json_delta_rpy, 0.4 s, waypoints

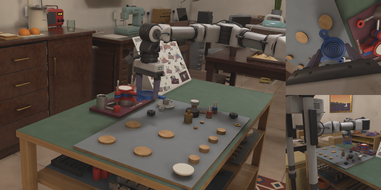R 741 175 117, -1 0 -100, 97 -25 -1, 75. Base. Camera 153 1233 497, 47 -83 -31, -86 -51 6

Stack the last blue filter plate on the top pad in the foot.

{"arm": {"position": {"x": 126.5, "y": -77.2, "z": 38.0}, "rotation": {"roll": -0.1, "pitch": -0.3, "yaw": 0.0}, "grip": 0.65}}
